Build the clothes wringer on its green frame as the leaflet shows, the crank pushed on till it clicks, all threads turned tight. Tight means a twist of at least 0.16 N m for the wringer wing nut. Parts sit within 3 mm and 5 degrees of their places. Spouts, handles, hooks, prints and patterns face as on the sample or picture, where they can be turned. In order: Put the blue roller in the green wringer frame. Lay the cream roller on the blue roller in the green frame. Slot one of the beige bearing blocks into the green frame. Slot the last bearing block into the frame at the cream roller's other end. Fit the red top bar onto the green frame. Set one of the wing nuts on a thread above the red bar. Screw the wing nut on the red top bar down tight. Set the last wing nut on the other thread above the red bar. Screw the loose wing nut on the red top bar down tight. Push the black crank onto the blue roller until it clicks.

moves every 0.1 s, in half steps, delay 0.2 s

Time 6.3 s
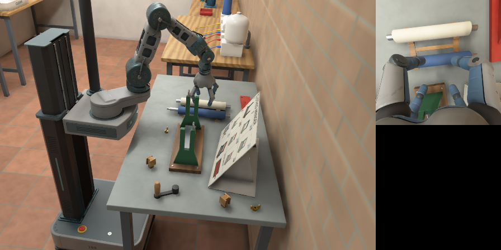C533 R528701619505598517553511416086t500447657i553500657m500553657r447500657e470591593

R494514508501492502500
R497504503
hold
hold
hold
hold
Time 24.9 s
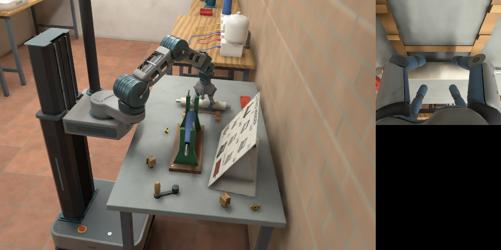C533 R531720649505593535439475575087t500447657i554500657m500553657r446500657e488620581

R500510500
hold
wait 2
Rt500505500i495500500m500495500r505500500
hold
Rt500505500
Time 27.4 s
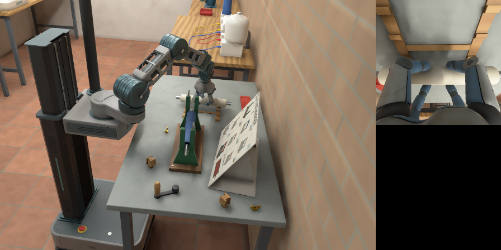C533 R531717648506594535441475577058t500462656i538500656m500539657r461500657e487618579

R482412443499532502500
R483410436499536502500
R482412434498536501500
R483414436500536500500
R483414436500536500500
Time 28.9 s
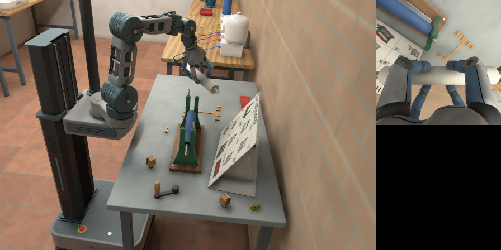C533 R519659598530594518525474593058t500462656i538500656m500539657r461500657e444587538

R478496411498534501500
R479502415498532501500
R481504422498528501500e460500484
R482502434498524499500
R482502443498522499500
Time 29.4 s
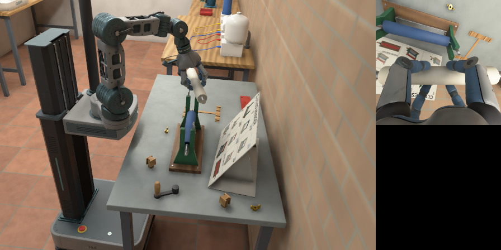C533 R513656571535594506556474579058t500462656i538500656m500539657r461500657e431587528

R488502449498518499500
R491502459498514501500
R489500468500512500500
R492498479499508498500
R497496490
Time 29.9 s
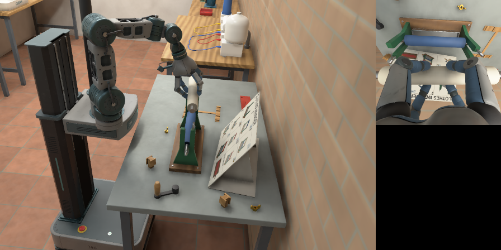C533 R509658556536593498570475567058t500462656i538500656m500539657r461500657e423587525

hold
hold
hold
hold
R498510501
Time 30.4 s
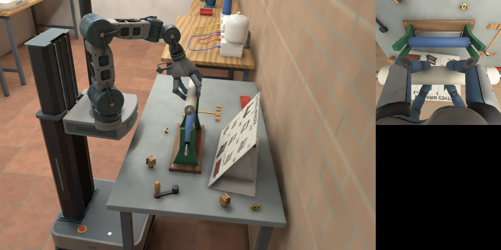C533 R508658553536593496572475565058t500462656i538500656m500539657r461500657e422587524

R496526501502500499500
R496538499
R498540499
R500538500
R500534500
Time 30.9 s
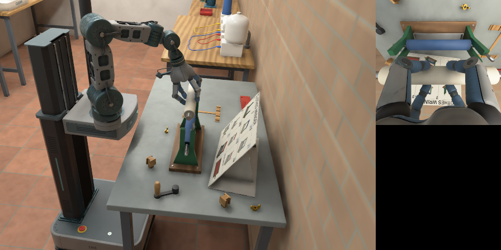C533 R508665553536593497572474565058t500462656i538500656m500539657r461500657e422587524

R498526499
R498522499
R498518501
R498520501
R498522501
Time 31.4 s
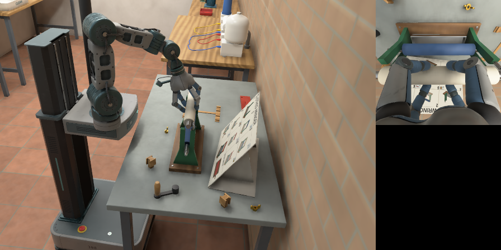C533 R508674553536593497572474565058t500462656i538500656m500539657r461500657e424587526

R498526501
R498530501
R498534501
R498532501
R500528500
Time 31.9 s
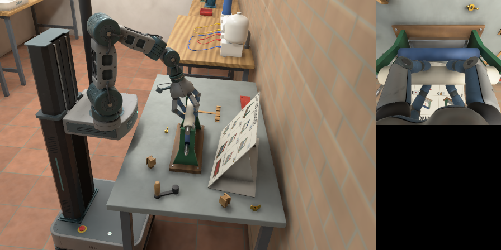C533 R508682553536593497572474565058t500462656i538500656m500539657r461500657e427587528

R500524500
R498520501
R498516501
R498510501
R500504500
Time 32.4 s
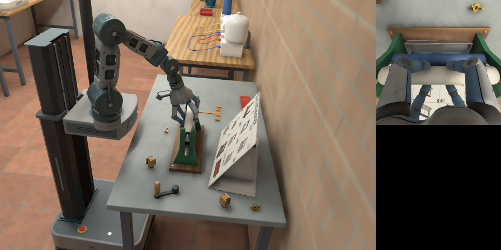C533 R508690553536593497572474565058t500462656i538500656m500539657r461500657e431587530

hold
hold
R498500501t500516494i475500490m500474490r526500490
Rt500502499i498500499m500497499r503500499
Rt500498500i502500500m500502500r498500500
Rt500497500i504500500m500504500r496500500
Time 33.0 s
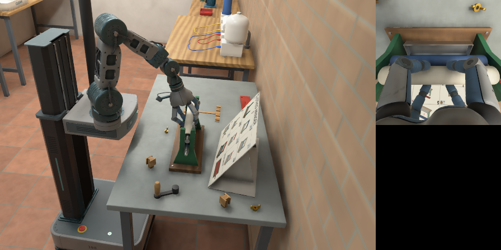C533 R508692553536593497572474564059t500461656i539500656m500540657r460500657e433587531

Rt500492500i508500500m500508500r493500500
Rt500490501i509500500m500509500r492500500
Ri507500500r493500500
Rt500497501i503500501m500502500r497500500
R499494498t500500501
R498480499
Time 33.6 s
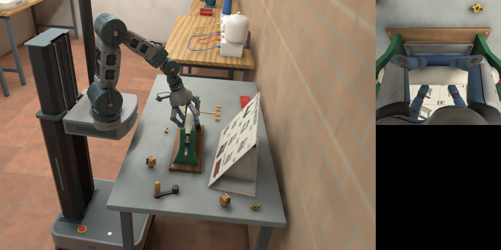C533 R508692553536593497572474565080t500450657i549500657m500550657r451500657e433587530

R496466501
R494458502
R493458498
R490464492
R490474492499500498500
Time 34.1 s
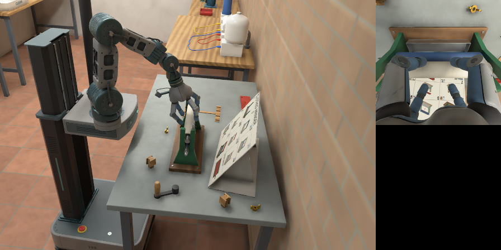C533 R507685553536593497572474564080t500450658i550500658m500550657r450500657e428587528

R495488495r500500501
hold
R500500500
hold
Rt500498500i503500501m500502501r497500500
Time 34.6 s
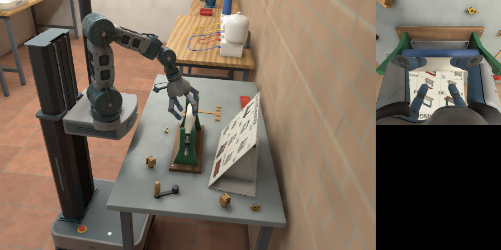C533 R505680552537593497572473565080t500450658i550500658m500550657r450500658e424587525

Rt500489502i515500502m500511503r480500502
Rt500477503i541500500m500527504r459500500
Rt500464500i564500484m500533501r437500484
Ri555500480m500532497r451500483
Rt500481497i528500486r473500486
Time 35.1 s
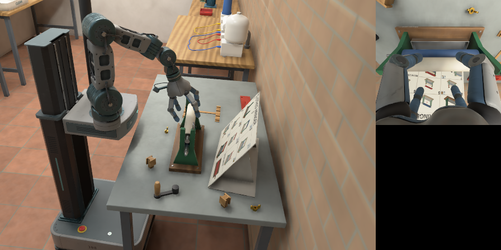C533 R505680552537593497572473565116t500432661i577500660m500567661r421500660e424587525

Ri512500492r487500491
Ri508500494r491500492
hold
R499498490t500511500m500489500
R495492472499500496500t500512500m500488500
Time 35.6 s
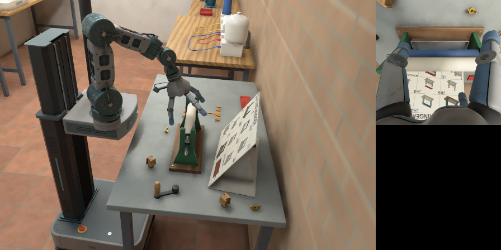C533 R505680552537593497572473565160t500407658i622500640m500593658r378500640e424587525

R489486453498502492500t500510499m500489499
R483480438497502490500t500510499m500490499
R482476424497500488500t500511500m500489500
R480474412496500486500t500512500m500488500
R478474404496502486500t500512500m500488500
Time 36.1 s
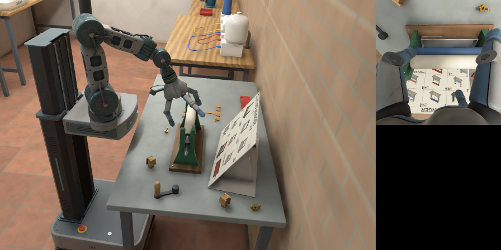C533 R503677542541591495571471564138t500421657i624500639m500579657r376500638e416587522

R480472404496502485500t500512500m500488500
R482472401494502485500t500512500m500488500
R485474398494502487500t500512500m500488500
R491476399495502489500t500512500m500488500
R498478399493502489500t500512500m500488500
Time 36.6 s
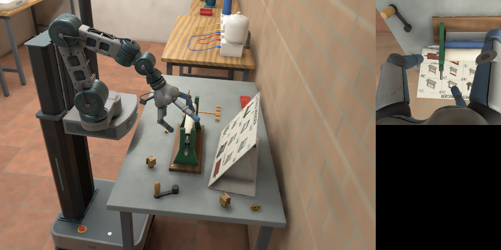C533 R498669514554584491566464565097t500443658i624500639m500559658r376500638e396588524

R503482398491502490500t500512500m500488500
R512486397489504490500t500512500m500488500
R520490399488504493500t500505500m500488500e537494476
R527492402487504497500t500505500m500495500
R534500404487506499500t500504500m500495500
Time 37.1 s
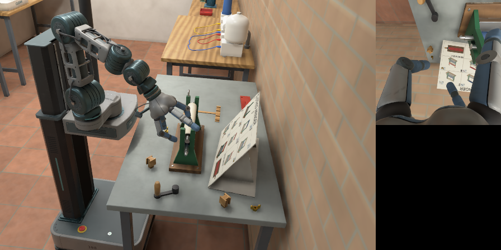C533 R499663486561577484564463567060t500462658i624500639m500541658r376500638e399587528

R548510408488506503500t500506498m500492497r501500500
R557524420492506508500t500501500m500497500r500500499
R565542435494506516500t500505499i499500501m500492498r501500501
R573558457500504523500t500499501i500500499m500501501r499500499
R576572482503502528500m500502501
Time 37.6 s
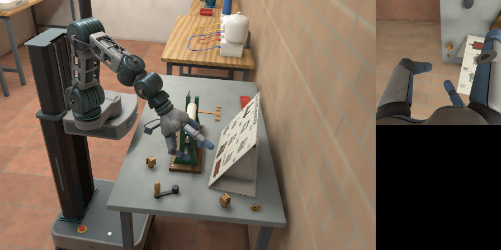C533 R510666461557578475568472567046t500467657i624500639m500532657r377500638e415588516

R571578502508504531500i501500499
R567580517511504532500
R564580524511502532500
R558574524510502530500
R551566521509502527500
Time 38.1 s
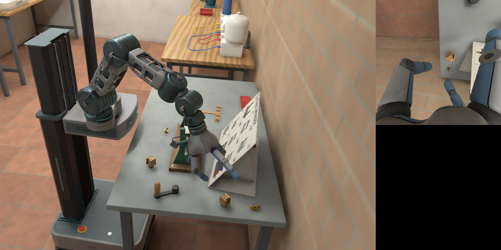C533 R529687459533592480575487565047t500467658i624500638m500533657r376500638e446597506

R542556518508502521500
R535548515507500517500
R528538511504500515500
R521526507503500510500
R509510504501500504500
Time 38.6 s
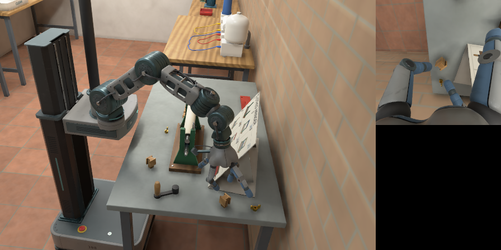C533 R540703464512599488577498563047t500467658i624500638m500533657r376500638e472610503

hold
hold
hold
R500500500
hold
hold
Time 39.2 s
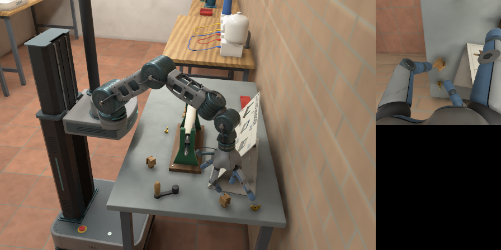C533 R542705465509599489577500563047t500467658i624500638m500533657r376500638e477614503

R504516499e500518494
R507534496e508526492
R505540497
R506538498
R502534499
R499532498
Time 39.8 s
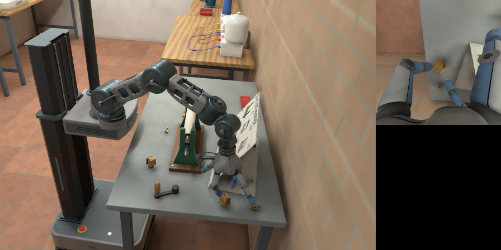C533 R543711464509599489578500563047t500467658i624500638m500533657r376500638e478618502

R500526500
R500522500
R500518500
R500514500
R500508500
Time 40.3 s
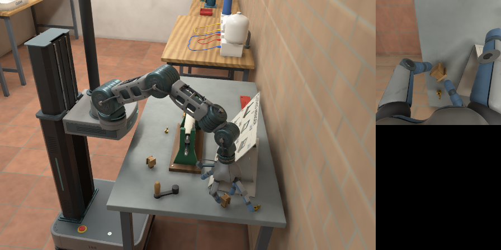C533 R543719464509599489577500563047t500467658i624500638m500533657r376500638e481621501

hold
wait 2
Rt500505500m500495500
hold
Rt500505500m500495500
Rt500505500m500495500
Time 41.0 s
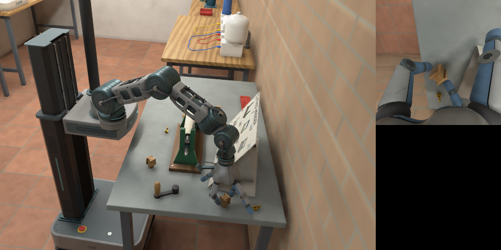C533 R543721464509599489577500563047t500467658i624500638m500533657r376500638e481622501

Rt500505500m500495500
Rt500505500m500495500
Rt500505500m500495500
Rt500506500m500495500
Rt500504498i499500501m500494497r500500501
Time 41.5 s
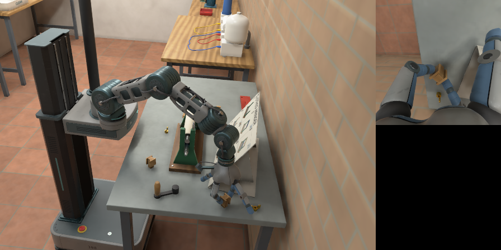C533 R543721464509599489577500563029t500476658i624500638m500524657r376500638e481622501

Rt500508495i493500506m500486493r503500503
Rt500511493m500480489r507500506
Ri493500506m500482490
R500490500t500511495i493500505m500482491r507500505
R502474499i493500505r507500505
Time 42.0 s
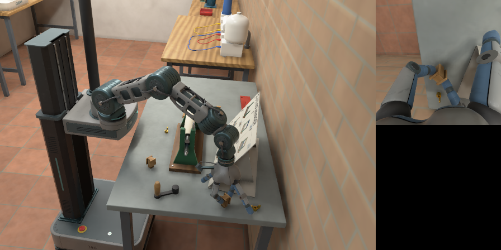C533 R543721464509599489577500563025t500479657i619500642m500522657r379500640e481622501

R494458500499498498500i493500505r507500505
R482448496499494496500i493500505r507500505
R461444492497492490500i493500505r507500505
R439446488494488485500i493500504r507500504
R420446486490482480500i497500502r507500504
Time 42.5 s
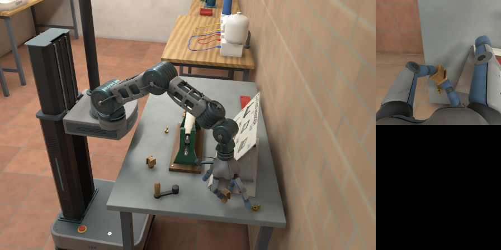C533 R541713463510599489576499565024t500479657i609500650m500522657r389500648e477617501

R407448486488478478500r508500504
R406446498487476481500i498500501
R416438519488474487500i500500499r505500503
R433432543491472496500
R451432563495472503500i498500501
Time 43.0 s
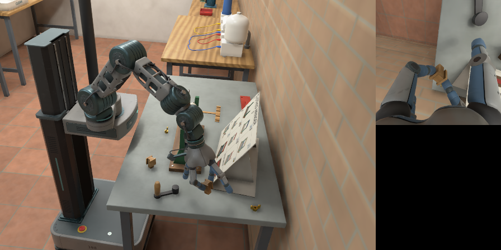C533 R521698460530594482563494577024t500479657i604500653m500522657r400500654e448599504

R467434577498474509500i494500503
R479434584501476512500
R491436589502478516500
R496438592503478518500
R500440593505478517500
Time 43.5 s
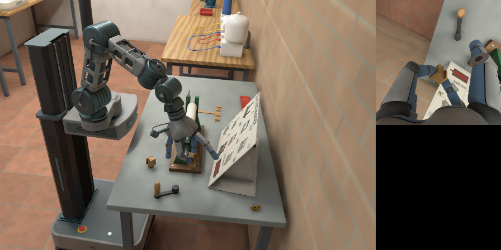C533 R508680477533593485542499591024t500479657i599500655m500522657r402500656e427589516

R500440593505478517500
R501444589504478515500
R501452587506480515500
R500464579506482513500
R501480572506482513500
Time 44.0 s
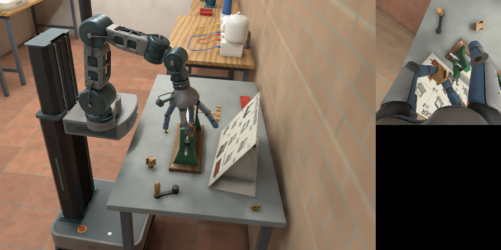C533 R507664502522597493523502597024t500479657i598500656m500522657r402500656e423587523

R501502556505486509500
R500528529502494506500
R501540510
R501538502
R500524500502500499500
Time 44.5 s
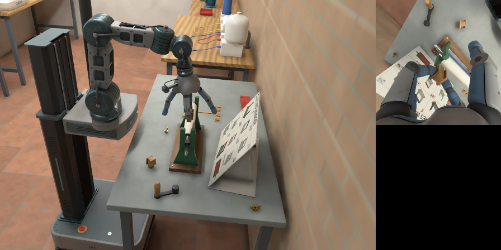C533 R506662518514599498509500600024t500479657i598500656m500522657r402500656e425587524

R499510498
hold
hold
hold
hold
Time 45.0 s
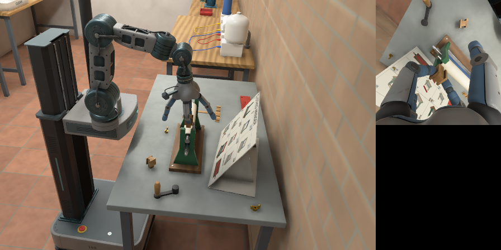C533 R506667518514599499509500600024t500479657i598500656m500522657r402500656e427587524

R500502500
R500506500500498500500
R498510501502498501500
R498510499
R499510498
R500510500
R500512500
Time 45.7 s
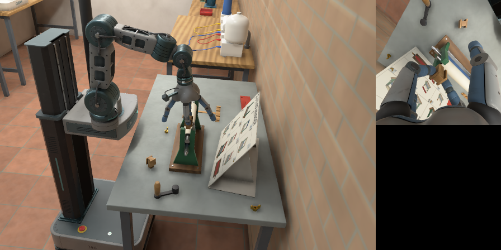C533 R506669518513599500509499600024t500479657i598500656m500522657r402500656e427587524

R500512500
R500510500
R498510501
R498510501
R500512500
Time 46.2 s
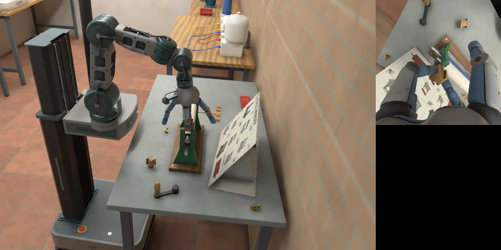C533 R506672518513599500509499600024t500479657i598500656m500522657r402500656e428587524

R500512500
R500510500
R500510500
R500510500e502506493
R500512500
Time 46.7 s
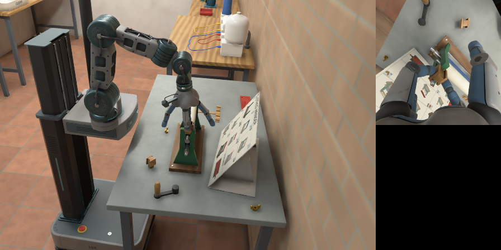C533 R506675518513599500509499600024t500479657i598500656m500522657r402500656e429587524

R498512499
R502512499
R500510500
R498510501
R500512500
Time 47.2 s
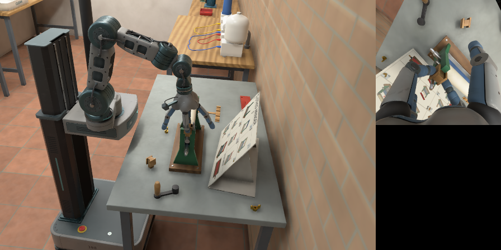C533 R506678518513599500509499600024t500479657i598500656m500522657r402500656e430588523

R500508500
R500502500
R500500500
hold
Rm500481491
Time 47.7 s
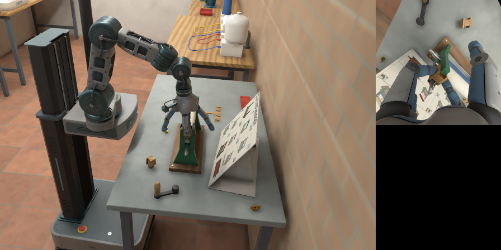C533 R505680518513599500509499600024t500479657i598500656m500522657r402500656e430588523

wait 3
Rt500506498m500488495
Rt500501499m500498499
Rt500498500m500502500
Rt500496500m500504500
Rt500492500i505500498m500508500r495500498
Rt500491500i515500492m500509500r485500491
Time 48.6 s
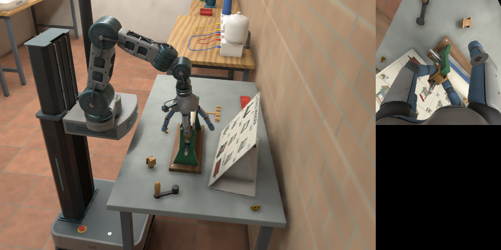C533 R506680518513599500509499600027t500477657i598500656m500524657r402500656e430588523

Ri518500489r485500491
Ri516500488r486500491
R500492500i511500491r487500490
R498470501i508500493r490500492
R495450503i506500495r493500494
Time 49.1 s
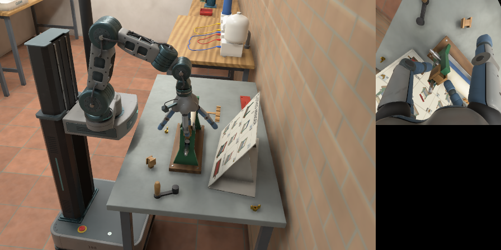C533 R506680518513599500509499600047t500467657i615500646m500533657r387500647e430588523

R484438510503506497500
R473442522507514494500
R461460533508522492500r499500499
R460478538510524491500
R466490534510520491500
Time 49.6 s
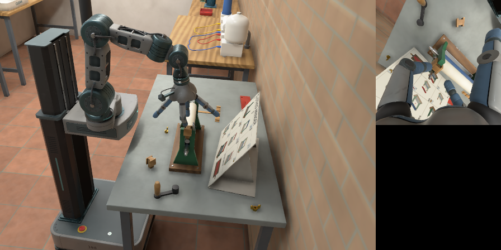C533 R502668520516599502514496599047t500467657i624500638m500534657r377500639e422587523

R474496526507514494500
R487500514
R497500503502502499500
hold
R500500500
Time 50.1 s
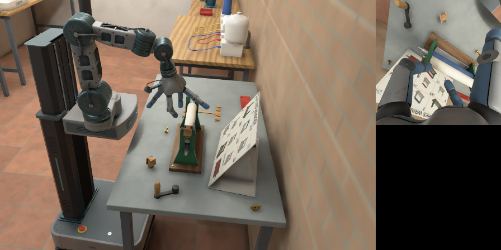C533 R495665528523597504529489595047t500467657i624500638m500534657r376500638e409587524

Rt500498501i499500501m500502501
Rt500486504i493500505m500514504r506500505
Rt500469505i483500512m500534505r517500512
Rt500451501i475500516m500549501r525500516
Rt500455496i477500513m500546496r524500513
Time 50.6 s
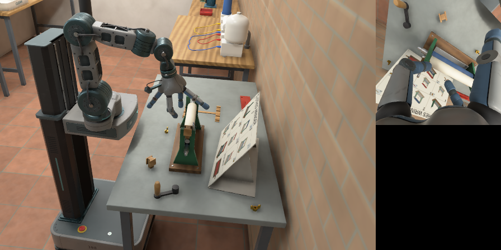C533 R495665528523597505529488595056t500462659i622500640m500537659r378500640e409587524

Ri485500508r515500508
hold
hold
hold
R489504511504506499500t500510500i489500501m500491500r510500500
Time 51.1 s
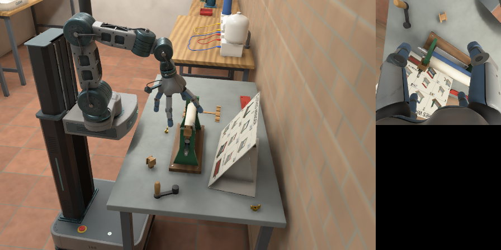C533 R495665528523597505529488595160t500407658i595500657m500592658r405500657e409587524

R477508523507512496500t500512500i487500500m500488500r513500500
R468510534509518494500t500511500i488500500m500489500r512500500
R463514539512522491500t500511500i489500500m500490500r511500500
R458516544514524490500t500512500i488500500m500490500r511500500
R453518548516526491500t500511500i489500500m500490500r511500500
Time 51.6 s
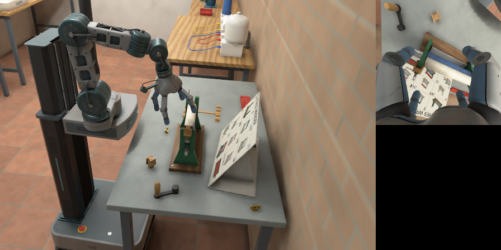C533 R490666532526596507536483592145t500419658i582500658m500582658r418500658e403587523

R453522542519526493500t500511500i489500500m500490500r511500500e443504495
R457524532521526492500t500511500i489500500m500490500r511500500e447498510
R460526521523526494500t500511500i489500500m500490500r511500500e450496524
R465530507524526496500t500511500i489500500m500490500r511500500e457496532
R469534494524524498500t500512500i489500500m500490500r511500500e470494541
